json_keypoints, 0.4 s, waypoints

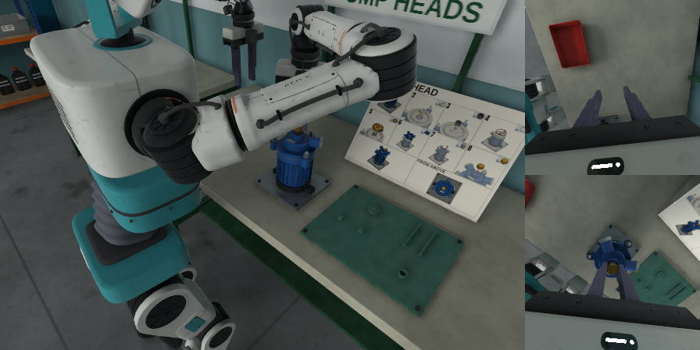R 439 -96 202, 0 1 -100, 63 -77 0, 25. L 488 216 219, 0 0 -100, 99 12 0, 52. Base. Camera -102 -614 625, 49 61 -63, 78 -62 1
{"right": {"points": [439.1, -96.3, 322.1, 425.0, -78.3, 202.2, 453.3, -112.8, 202.0]}, "left": {"points": [487.5, 216.0, 339.3, 523.7, 219.9, 219.5, 452.3, 211.4, 219.2]}, "base": [0.0, 0.0, 0.000]}

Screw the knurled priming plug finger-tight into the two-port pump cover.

{"right": {"points": [438.4, -96.3, 319.0, 432.3, -88.8, 199.0, 444.9, -104.3, 199.0]}, "left": {"points": [487.4, 216.0, 339.3, 523.6, 219.9, 219.4, 452.2, 211.5, 219.1]}, "base": [-0.1, 0.0, 0.000]}
